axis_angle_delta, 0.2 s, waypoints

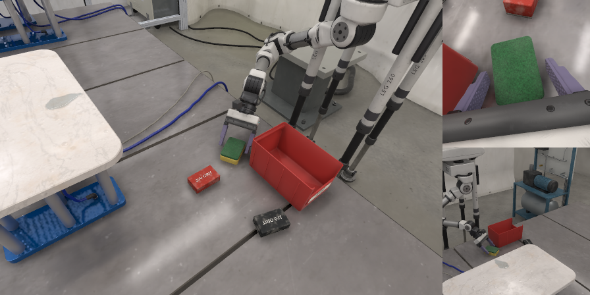R 666 -46 29, 63 37 -69, 51 -86 0, 86. Camera 1128 403 688, -46 -52 -72, -78 62 6

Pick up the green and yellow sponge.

position: 0.0 0.0 -0.2; rotation: 0.24 -0.75 -0.61 0.8; gripper: 4.2
